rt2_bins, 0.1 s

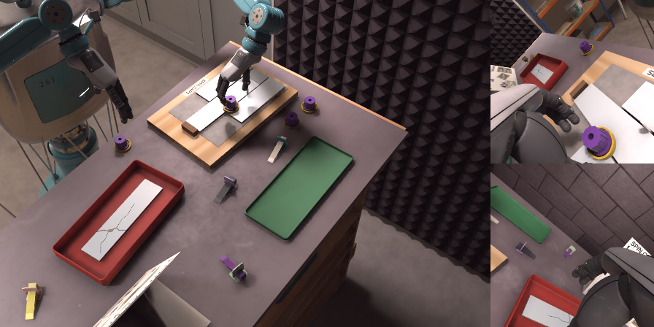R 508 -27 250, 0 0 -100, 100 0 0, 96, tips 15 -12 123, 21 106 124, 4 106 125. L 563 296 88, 0 0 -100, 2 100 0, 54, tips 15 -13 124, 24 -81 125, 6 -81 125. Base. Camera 1367 -391 1130, -46 41 -79, 69 72 -3

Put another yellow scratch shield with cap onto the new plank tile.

0 128 128 128 128 128 128 0 128 128 128 128 128 128 128 128 128 142 138 128 127 128 151 113 128 128 128 128 128 128 128 128 128 128 128 128
